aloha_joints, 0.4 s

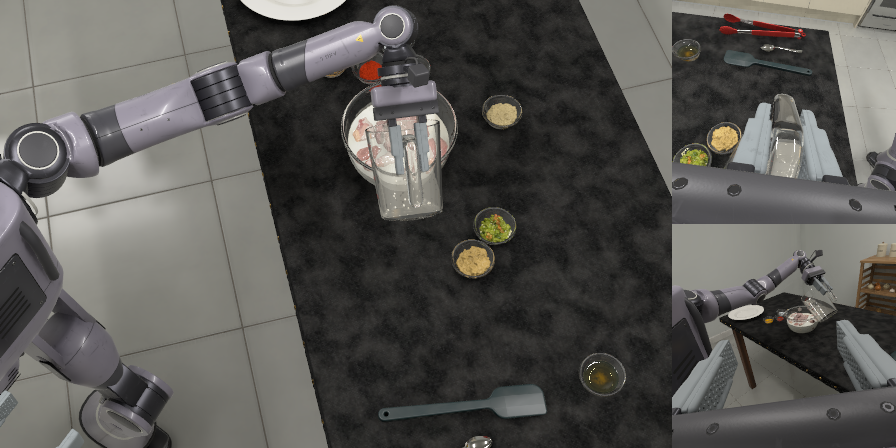R joints 48 30 -15 125 -71 66 -21, 339 -60 419, -2 100 -7, 100 3 8, 94. L joints 65 61 -15 39 -85 102 -75, 501 565 269, 51 -64 -58, -78 -62 -1, 26. Torso joints 351. Camera 874 -172 1568, -28 40 -87, 85 52 -4
[1.143, 1.070, -0.256, 0.677, -1.486, 1.788, -1.313, 0.28, 0.834, 0.527, -0.254, 2.182, -1.235, 1.159, -0.362, 1.00, 0.351]

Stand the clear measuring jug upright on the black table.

[1.310, 0.933, -0.458, 0.661, -1.663, 1.882, -1.381, 0.00, 0.834, 0.527, -0.253, 2.182, -1.234, 1.160, -0.363, 1.00, 0.351]
